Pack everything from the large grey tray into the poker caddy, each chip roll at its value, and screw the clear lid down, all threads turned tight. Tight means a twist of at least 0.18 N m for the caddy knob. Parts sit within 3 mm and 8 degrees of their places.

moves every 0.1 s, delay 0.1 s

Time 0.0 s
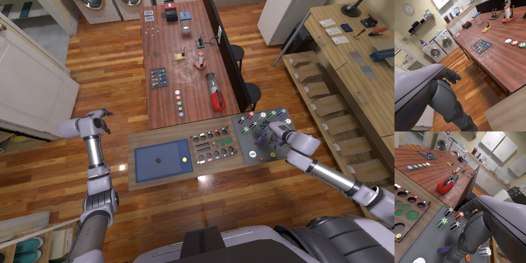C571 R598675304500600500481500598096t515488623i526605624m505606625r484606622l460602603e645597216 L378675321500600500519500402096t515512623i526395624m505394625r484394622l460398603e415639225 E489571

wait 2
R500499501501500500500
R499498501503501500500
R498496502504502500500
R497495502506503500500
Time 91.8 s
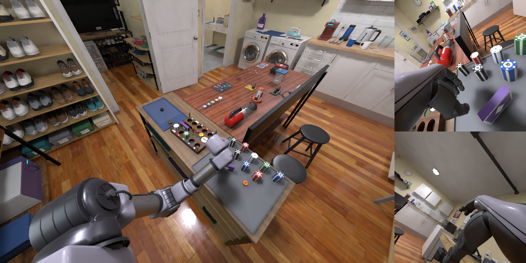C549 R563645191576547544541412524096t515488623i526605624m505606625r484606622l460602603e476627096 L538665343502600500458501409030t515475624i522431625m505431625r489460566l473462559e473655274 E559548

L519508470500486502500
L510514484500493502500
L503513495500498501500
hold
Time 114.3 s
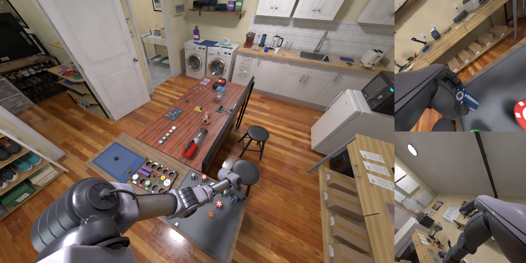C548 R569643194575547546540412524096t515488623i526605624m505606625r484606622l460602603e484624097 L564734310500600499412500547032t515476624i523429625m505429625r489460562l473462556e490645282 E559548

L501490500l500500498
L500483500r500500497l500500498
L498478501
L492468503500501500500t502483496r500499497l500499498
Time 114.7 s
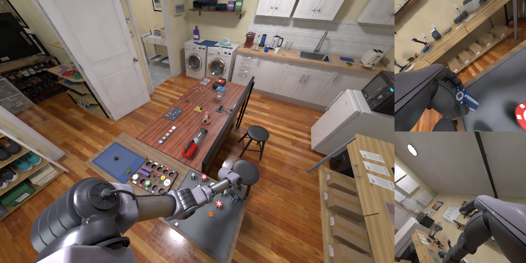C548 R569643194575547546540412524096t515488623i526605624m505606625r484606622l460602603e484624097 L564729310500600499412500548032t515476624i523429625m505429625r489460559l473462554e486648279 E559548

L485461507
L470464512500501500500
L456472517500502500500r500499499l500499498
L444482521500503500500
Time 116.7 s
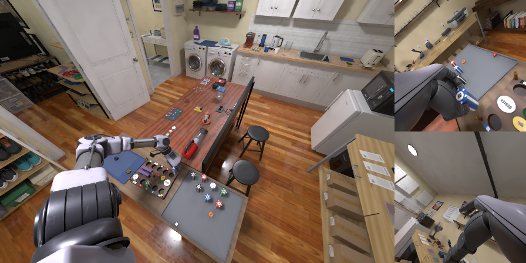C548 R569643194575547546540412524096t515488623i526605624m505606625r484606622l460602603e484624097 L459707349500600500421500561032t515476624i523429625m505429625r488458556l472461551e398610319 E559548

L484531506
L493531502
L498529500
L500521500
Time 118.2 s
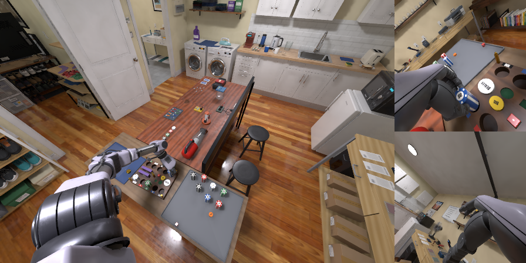C548 R569643194575547546540412524096t515488623i526605624m505606625r484606622l460602603e484624097 L452725351500600500421500562032t516476624i523429625m505430625r488457555l472460551e407628312 E559548

L500503501
L501503501
L500503500
L500503500
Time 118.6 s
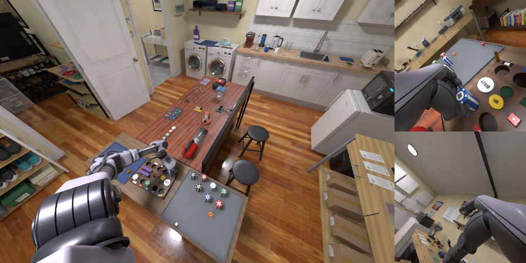C548 R569643194575547546540412524096t515488623i526605624m505606625r484606622l460602603e484624097 L452726351500600500422501562032t516476624i523429625m505430625r488457555l472460551e409629311 E559548

hold
hold
hold
L500506500
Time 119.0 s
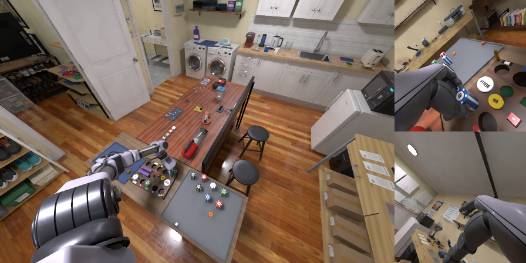C548 R569643194575547546540412524096t515488623i526605624m505606625r484606622l460602603e484624097 L452727351500600500421500562032t516476624i523429625m505430625r488457555l472460551e409630311 E559548

L500512500
L500515500
L500512501
Lt501483496
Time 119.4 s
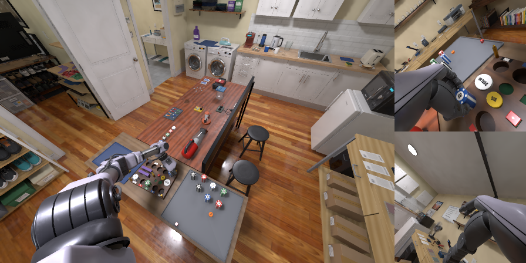C548 R569643194575547546540412524096t515488623i526605624m505606625r484606622l460602603e484624098 L452732351500600499421501562032t516476624i523429625m505430625r488457555l472460551e415634310 E559548

L501502500
hold
hold
L500500500t501487497i500506499m500507498
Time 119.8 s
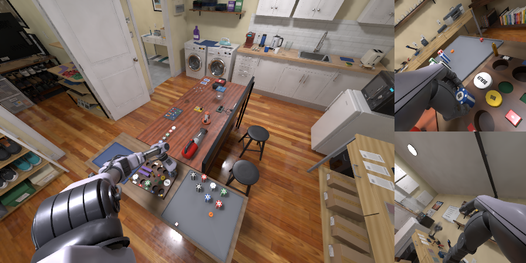C548 R569643194575547546540412524096t515488623i526605624m505606625r484606622l460602603e484624097 L453733351500600500422501562034t515477624i523429625m505429625r488457555l472460551e415634310 E559548

Lt500496499i500502499m500502499
Lt500501500i500499500m500499500
hold
Li500499500m500499500
L499499500t500501500i500499500m500499500
L499494500t500503500i500497500m500497500
L500489500t500506500i500495500m500494500r500501503l500501502
L500486501m500495500r500502506l500501504
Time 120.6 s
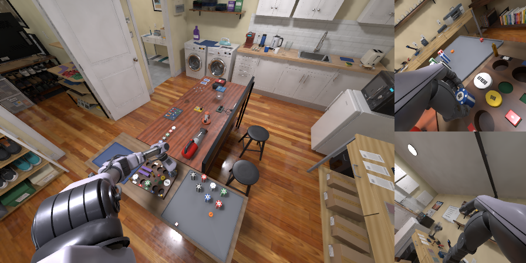C548 R569643194575547546540412524096t515488623i526605624m505606625r484606622l460602603e484624097 L452731351500600500421500562042t515481624i523425625m505425625r488457556l472460551e413633310 E559548

L500486500t500503500r500502508l500501504
L500491500r500502506l500501505
Lr500501504l500501504
Lr500500503l500501504
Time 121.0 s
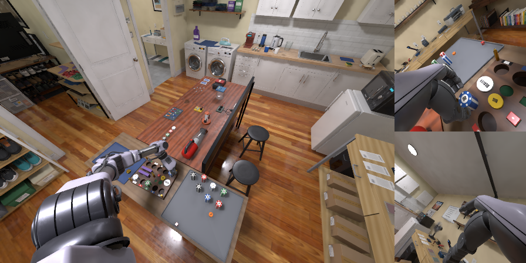C548 R569643194575547546540412524096t515488623i526605624m505606625r484606622l460602603e484624097 L452727351500600500421500562047t515484624i523422625m505422625r489460564l473461556e409630311 E559548

hold
L500499499t500498500i500501500m500502500r500500501
L500495498500501500500t500495500i500505500m500505500
L501492495i499508500m500505500
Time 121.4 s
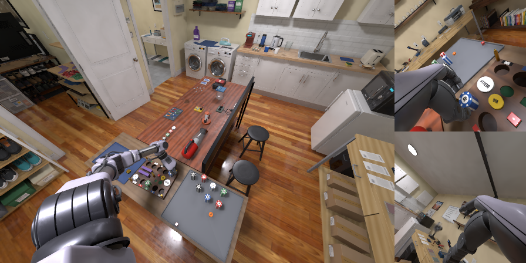C548 R569643194575547546540412524096t515488623i526605624m505606625r484606622l460602603e484624097 L452726351500600500422500562044t515482624i523424625m505424625r489460566l473462559e408629311 E559548

L503494487t500496500i500504500m500505500
L505498477500501500500t500496500i500504500m500505500
L508503464500502500500i500503500m500505500
L510506453500503500500t500496500
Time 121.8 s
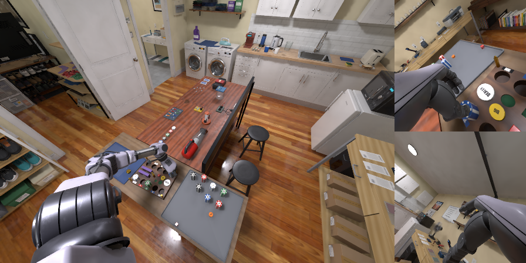C548 R569643194575547546540412524096t515488623i526605624m505606625r484606622l460602603e484624097 L454725342500600500423500564032t515477624i523430625m505430625r489460566l473462559e402627309 E559548

L512508445499503500500t500499500i500499500
L513508440499503500500t500493499i500502500m500504499r500500499l500500499
L514508439500503499500t500498500i500501500m500501500r500500501l500501500
L514508439500504499500t500496499i500502500m500502499r500500499
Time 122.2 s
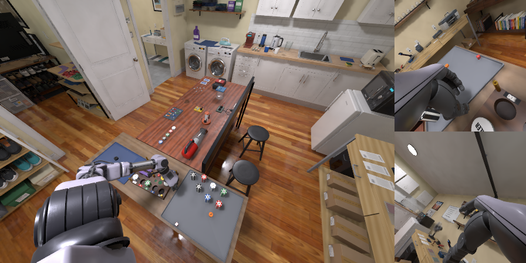C548 R569643194575547546540412524096t515488623i526605624m505606625r484606622l460602603e484624097 L460728319500600500426500567025t515473624i522432625m505434625r489460566l473462559e396631296 E559548

L513508439500504500500t500502500m500498500r500500501l500500501
L514507439500504500500
L513508439500503500500t500502501
L514508440499503500500
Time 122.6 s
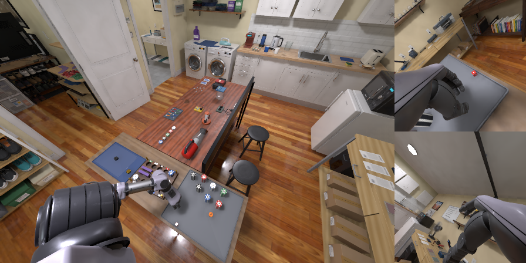C548 R569643194575547546540412524096t515488623i526605624m505606625r484606622l460602603e484624098 L466731294500600500429500571027t515474624i522433625m505432625r489460567l473462560e395640275 E559548

L512509447499503500500
L510511456500503500500
L506515472
L503516486
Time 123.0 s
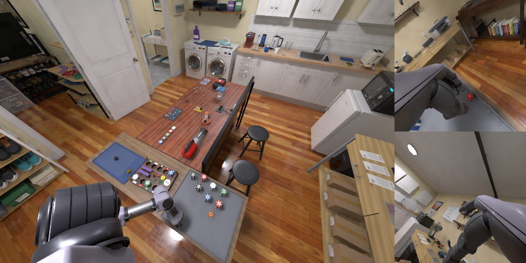C548 R569643194575547546540412524096t515488623i526605624m505606625r484606622l460602603e484624098 L470736276500600500432500573027t515474625i522433625m505432625r489460567l473462560e401646255 E559548

L501510497
hold
hold
L500500500
hold
